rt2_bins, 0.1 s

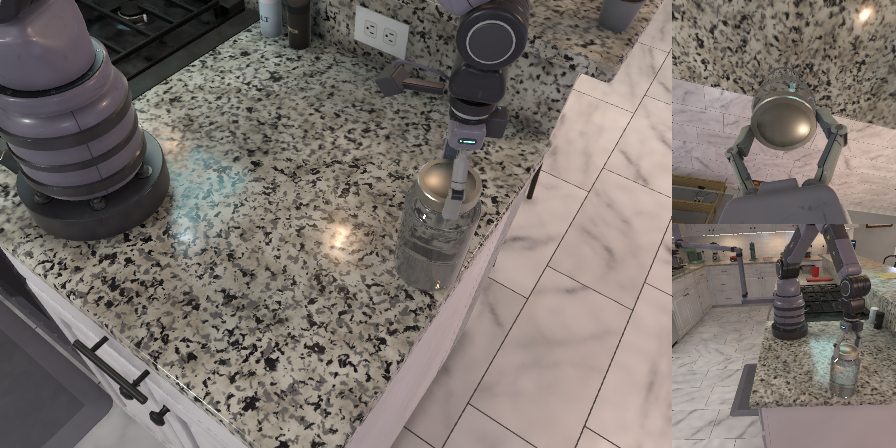R 468 174 164, 1 0 -100, -49 87 0, 76. Camera 600 -259 612, -35 53 -77, 81 58 3

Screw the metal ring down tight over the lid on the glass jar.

0 128 128 128 128 128 88 71
